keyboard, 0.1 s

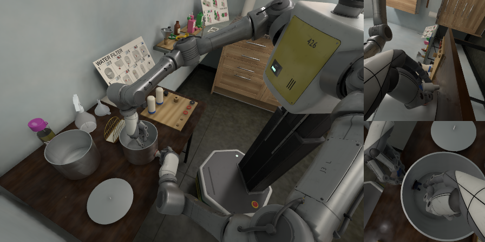R -95 611 477, 57 73 38, -30 62 -73, 0, tips 27 86 101, 31 119 131, 5 43 70, -11 40 63. L -26 666 386, -44 64 62, -38 50 -78, 13, tips 16 -36 134, 26 -67 135, 7 -64 135, -11 -47 60. Base. Camera 710, 6 73 68, 100 -9 0

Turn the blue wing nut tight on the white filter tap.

L> i5 l2 x13
